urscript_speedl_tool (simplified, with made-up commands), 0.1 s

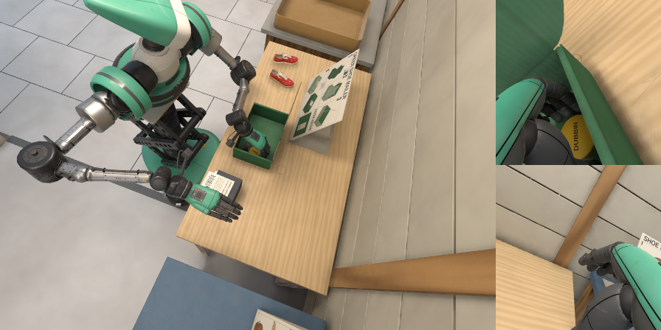R -10 819 234, 52 85 -6, 76 -49 -42, 96, tips 15 -12 123, 21 106 124, 4 106 125, -13 107 122, -28 104 102. L 110 1017 530, 0 100 0, -93 0 36, 63, tips 15 -7 125, 21 -86 126, 4 -85 125, -12 -86 122, -27 -86 109. Base. Camera 1840, 7 91 42, 100 -8 0

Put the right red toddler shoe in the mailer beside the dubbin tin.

right: speedl(in_tool([0.000, 0.000, 0.000, 0.00, 0.00, 0.00]), a=5)
right: rq_move(0)
right: set_thumb([0.000, 0.000, 0.000])
right: set_index([0.000, 0.000, 0.000])
right: set_middle([0.000, 0.000, 0.000])
right: set_ring([0.000, 0.000, 0.000])
right: set_little([0.000, 0.000, 0.000])
left: speedl(in_tool([0.000, 0.000, -0.120, 0.00, 0.00, 0.00]), a=5)
left: rq_move(85)
left: set_thumb([0.000, 0.000, 0.000])
left: set_index([0.000, 0.000, 0.000])
left: set_middle([0.000, 0.000, 0.000])
left: set_ring([0.000, 0.000, 0.000])
left: set_little([-0.010, -0.010, 0.000])
set_base([0.000, 0.000, 0.00])
